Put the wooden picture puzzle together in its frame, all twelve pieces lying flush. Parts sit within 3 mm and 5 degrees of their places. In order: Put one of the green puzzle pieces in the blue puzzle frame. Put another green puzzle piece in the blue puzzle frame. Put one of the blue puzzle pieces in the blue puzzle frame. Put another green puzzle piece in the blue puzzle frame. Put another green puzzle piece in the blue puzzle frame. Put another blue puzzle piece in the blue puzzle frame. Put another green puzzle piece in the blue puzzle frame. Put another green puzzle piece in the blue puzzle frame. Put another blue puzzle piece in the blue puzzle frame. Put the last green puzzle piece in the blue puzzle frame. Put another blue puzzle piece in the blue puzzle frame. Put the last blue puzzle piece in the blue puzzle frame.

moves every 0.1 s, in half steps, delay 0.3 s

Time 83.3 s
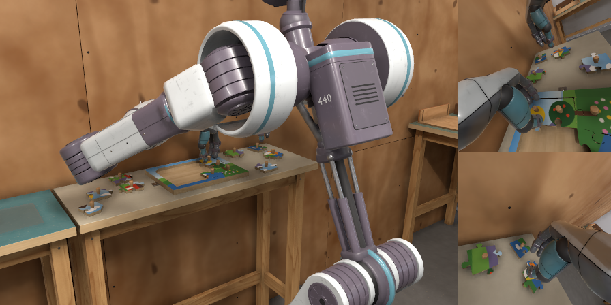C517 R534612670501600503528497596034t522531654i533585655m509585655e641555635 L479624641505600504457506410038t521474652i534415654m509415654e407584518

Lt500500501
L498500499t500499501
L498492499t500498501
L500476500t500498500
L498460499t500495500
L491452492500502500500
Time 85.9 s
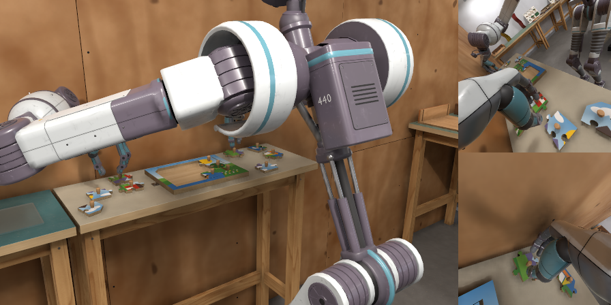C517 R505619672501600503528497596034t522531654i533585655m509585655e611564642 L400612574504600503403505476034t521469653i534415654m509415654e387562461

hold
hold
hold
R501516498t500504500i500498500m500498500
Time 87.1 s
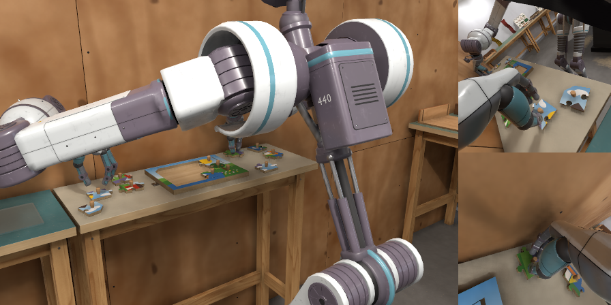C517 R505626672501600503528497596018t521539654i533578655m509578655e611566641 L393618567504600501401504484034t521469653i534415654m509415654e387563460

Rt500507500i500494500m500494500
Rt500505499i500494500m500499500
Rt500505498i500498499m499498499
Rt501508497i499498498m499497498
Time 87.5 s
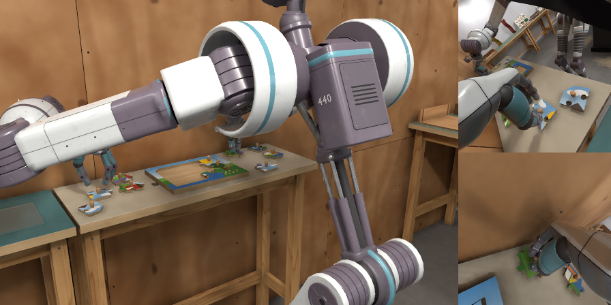C517 R505626672501600503528497596007t521544654i533572655m509572655e611567641 L393618567504600501401504484034t521469653i534415654m509415654e387563460

R502498501
R502474501t501508498i499497499m500496498
R499448497502498501500
R491434482502486501500e507468507
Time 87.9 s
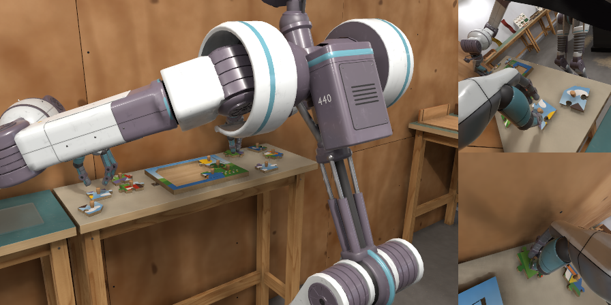C517 R505626672501600503528497596002t521546654i534568655m509570655e611567641 L393618567504600501401504484034t521469653i534415654m509415654e387563460

R481440463500470500500
R469460443501448498500
R460488423499432497500
R456498412500426500500e526488498
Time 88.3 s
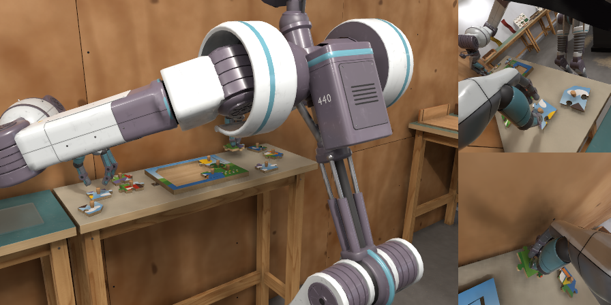C517 R504618670500600504524496597001t522547654i533569655m509569655e612563642 L393618568504600501401504484034t521469653i534415654m509415654e387563460

R454500411499424502500e526486498
R454500411499424502500e521490497
R457502410497424501500e516492498
R456500412496422502500e510492499
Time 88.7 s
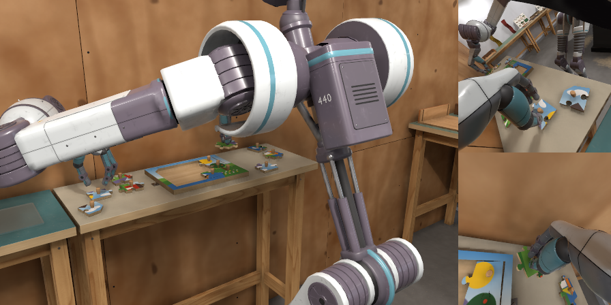C517 R496613655500600504479496598001t522547654i533569655m509569655e616559642 L393619567504600501401504484034t521469653i534415654m509415654e387562460

R456500412496422502500e503492502
R454500414498426503500e492490504
R457502420498432503500e484490506
R469512443497450501500
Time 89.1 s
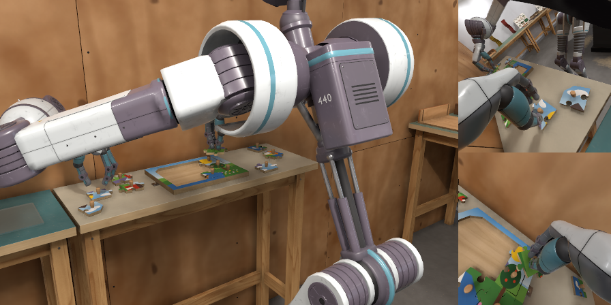C517 R486613636499600504430497571001t522547654i533569655m509569655e618557642 L393619567504600501401504484034t521469653i534415654m509415654e387562460

R482524469497472501500t499507498
R493520488496488502500
hold
hold
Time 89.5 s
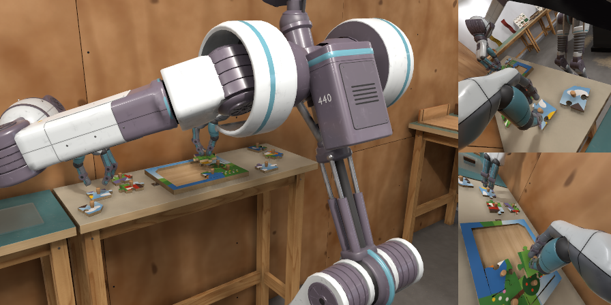C517 R478614621498600503405497532001t522547654i534569655m509569655e615556644 L393618567504600501401504484034t521469653i534415654m509415654e387562460

hold
hold
hold
hold
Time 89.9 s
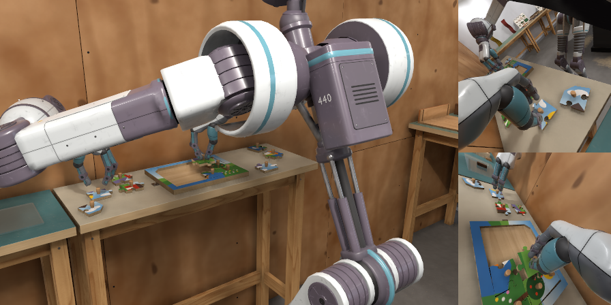C517 R477616619497600501404496527001t521547654i533568655m509569655e615557643 L393618568504600501401504484034t521469653i534415654m509415654e387562460

hold
R501500498
hold
R501500498
hold
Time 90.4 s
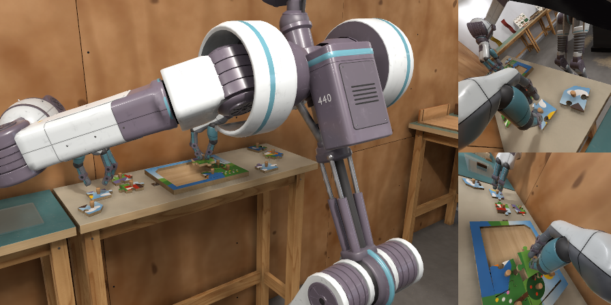C517 R477616619496600501404496527001t521547654i533568655m509569655e615557643 L393618567504600501401504484034t521469653i534415654m509415654e387562460

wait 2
R500512500500494500500
R499522502500490500500
R499526502
R499520502
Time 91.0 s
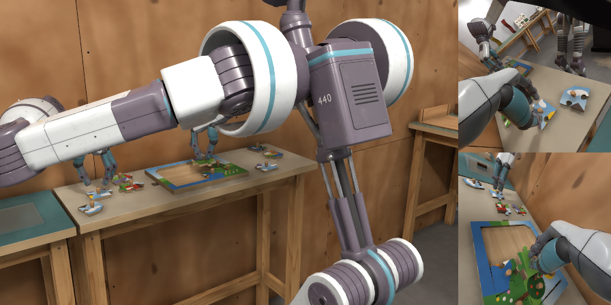C517 R477616619496600501404496526001t521547654i533568655m509569655e615557643 L393618567504600501401504484034t521469653i534415654m509415654e387562460

R500514500
R500508500
R500506500
hold
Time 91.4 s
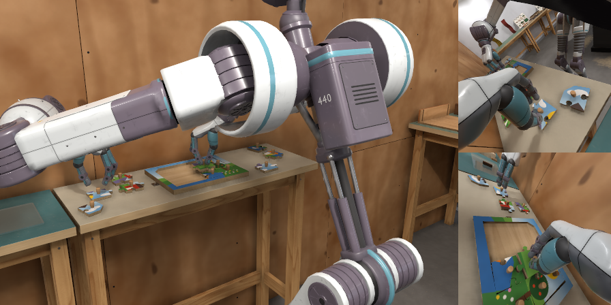C517 R477621619497600501403497522001t521547654i533568655m509569655e615559643 L393618567504600501401504484034t521469653i534415654m509415654e387562460

R500502500
hold
hold
R500502500
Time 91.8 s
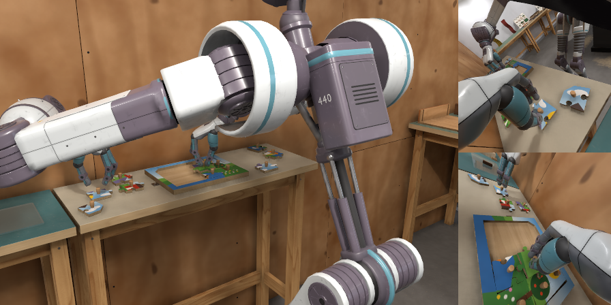C517 R477622619497600501403496522001t521547654i533568655m509569655e615559642 L393618567504600501401504484034t521469653i534415654m509415654e387562460

R501502498
hold
R502502501
R501502503
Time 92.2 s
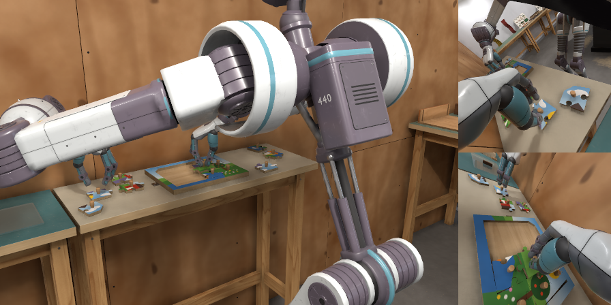C517 R477623619497600501403496522001t521547654i533569655m509569654e615560642 L393618567504600501401504484034t521469653i534415654m509415654e387562460

R499504502
R500508500
hold
Rt501507498
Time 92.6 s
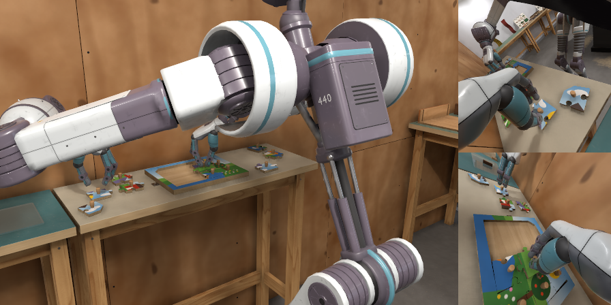C517 R477623619497600501403496522001t521548654i534569655m509569654e615560642 L393618567504600501401504484034t521469653i534415654m509415654e387562460

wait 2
R500502500
R500496500
R500492500
R500488500
R500488500
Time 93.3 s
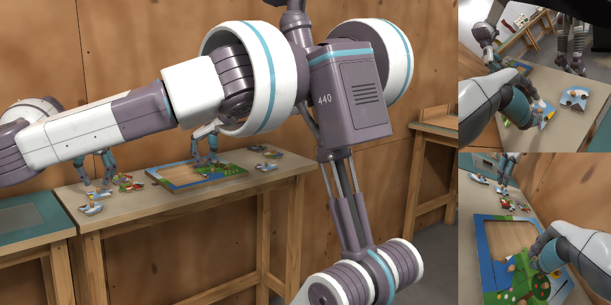C517 R477623619497600501403496522001t521548654i534569655m509569654e615560642 L393618567504600501401504484034t521469653i534415654m509415654e387563460

R500488500
hold
hold
hold
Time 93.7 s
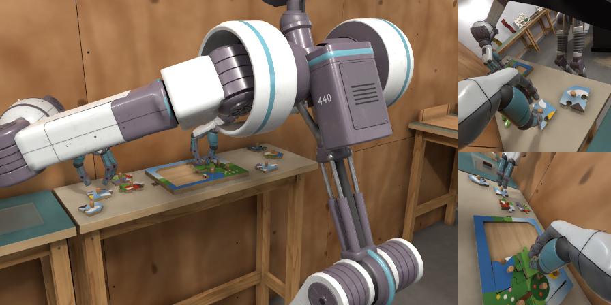C517 R477621619496600501403496522001t521548654i534569655m509569654e615559642 L393618567504600501401504484034t521469653i534415654m509415654e387562460

hold
hold
R499500502
hold
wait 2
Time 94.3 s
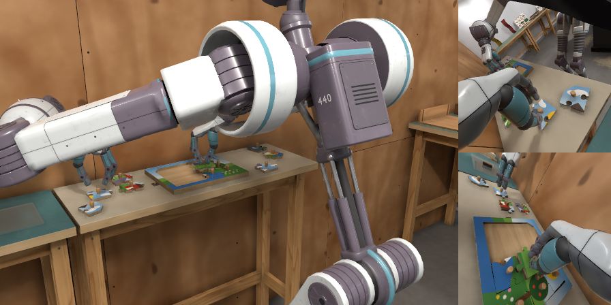C517 R477620619496600501403496522001t521548654i534569655m509569654e615559643 L393618567504600501401504484034t521469653i534415654m509415654e387562460

R501504503493496503500e510492499
R502508504486494507500
R504508505 L500500500
R503510502496498502500
hold
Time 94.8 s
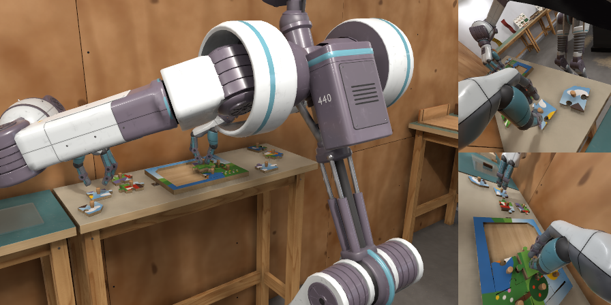C517 R477621619496600499402496521001t521548654i534569655m509569654e616558643 L393618567504600501401504484034t521469653i534415654m509415654e387562460

R498504499
hold
R499502502
hold
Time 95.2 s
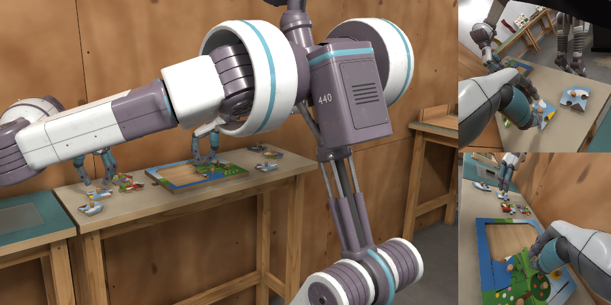C517 R477622619493600494402495520001t521548654i534569655m509569654e618558642 L393618567504600501401504484034t521469653i534415654m509415654e387562460

R500502500
R501502498
hold
R502502501
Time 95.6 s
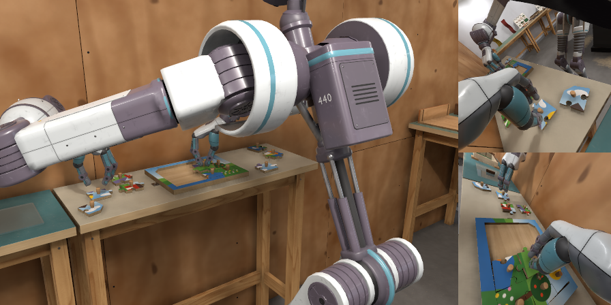C517 R477623620493600494402495520001t522548654i534569655m509569654e618559642 L393618567504600501401504484034t521469653i534415654m509415654e387562460

hold
R499502502
hold
R497502501
R498504499
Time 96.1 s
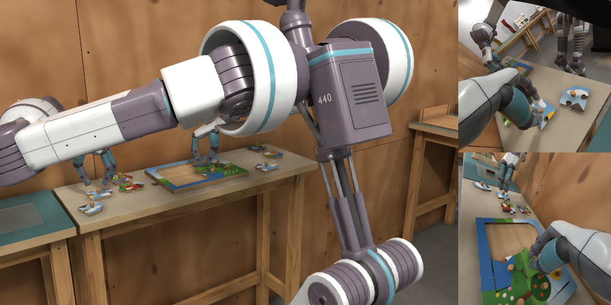C517 R477623619493600494402495519001t521548654i534569655m509569654e618559642 L393618567504600501401504484034t521469653i534415654m509415654e387562460

R501504498
hold
R502506501
R500510500
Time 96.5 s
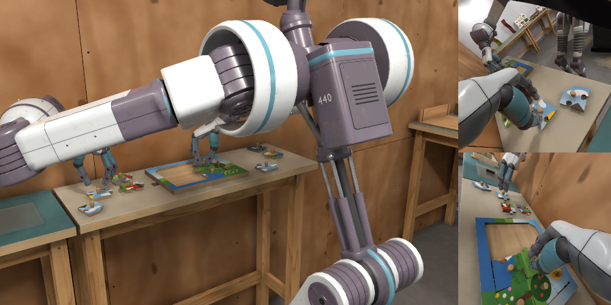C517 R477623619493600494402495520001t521548654i534569655m509569654e618559642 L393618567504600501401504484034t521469653i534415654m509415654e387562460

hold
hold
R501508503
hold
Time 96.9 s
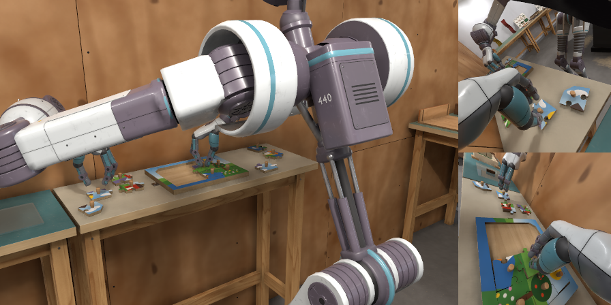C517 R477623619493600494402495519001t521548654i534569655m509569654e618559642 L393618567504600501401504484034t521469653i534415654m509415654e387562460

hold
R502502501
R502498501
R501492503
R500488500
R500486500t500506498
R500488500
